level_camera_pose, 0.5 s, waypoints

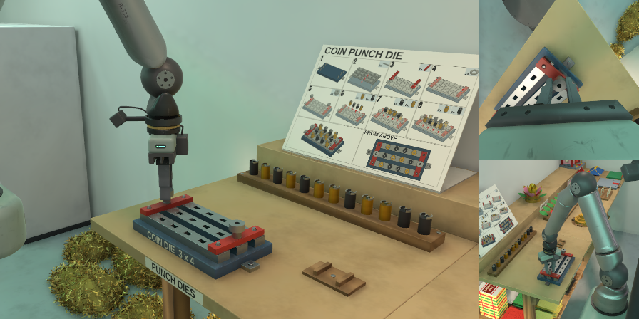R -141 334 868, 0 100 0, -4 0 100, 25. Base. Camera 405, 0 29 96, 100 -1 0
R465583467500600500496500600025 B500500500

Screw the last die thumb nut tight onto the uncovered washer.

R465583467500600500586500551000
